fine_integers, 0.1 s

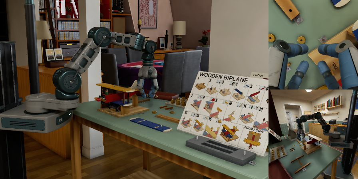R 555 284 108, -1 -1 -100, -89 46 0, 35, tips 0 -27 158, 27 0 158, 0 27 157, -27 0 158. Base. Camera 850 -1364 470, -21 96 -20, 98 22 0
55507,28399,10828,16344,-26733,26,3531,0,-2740,15775,2695,0,15758,0,2691,15715,-2723,0,15766,0,0,0

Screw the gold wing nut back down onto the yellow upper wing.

58202,28808,6314,18217,-25595,81,3594,0,-2740,15784,2704,0,15789,0,2771,15743,-2729,0,15788,0,2,2
